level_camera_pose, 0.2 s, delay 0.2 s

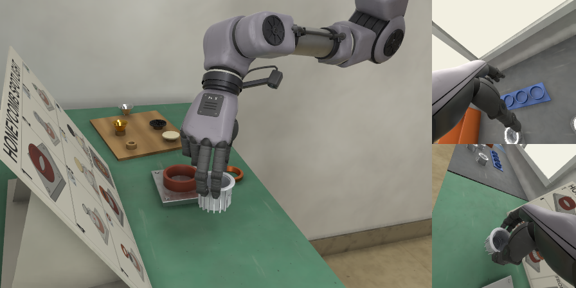R 21 333 564, 1 100 1, -26 1 -96, 56, tips 15 10 125, 24 81 125, 5 81 125, -12 43 55, -28 40 51. L 162 182 -132, 0 100 0, 84 0 55, 96, tips 15 12 123, 26 -105 124, 5 -106 125, -16 -106 122, -40 -102 103. Base. Camera 437, 3 43 90, 100 -6 0
R505583391501600501474501404056t500500500i500500500m500500500r500500500l500500500 L541545217500600500584500555096t500500500i500500500m500500500r500500500l500500500 B500500500

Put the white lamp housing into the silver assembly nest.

R499583404500600501446501416042t502510499i500496500m500495499r500499501l500499501
